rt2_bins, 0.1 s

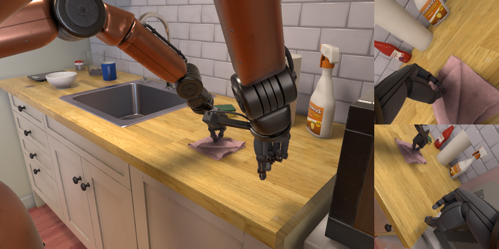R 578 -94 92, 1 1 -100, 91 41 1, 11, tips 13 22 104, 12 56 105, 5 37 63, -8 34 55. L 700 193 18, -1 0 -100, -98 -18 1, 0, tips 13 -33 102, 14 -46 103, 6 -37 55, -9 -35 48. Camera 179 -418 385, 52 77 -37, 82 -57 -2

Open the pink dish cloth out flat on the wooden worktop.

0 128 128 128 128 128 128 219 128 128 128 128 128 128 128 128 128 128 128 128 128 128 129 128 128 128 255 128 128 128 128 128 128 128 128 128 128 128 128
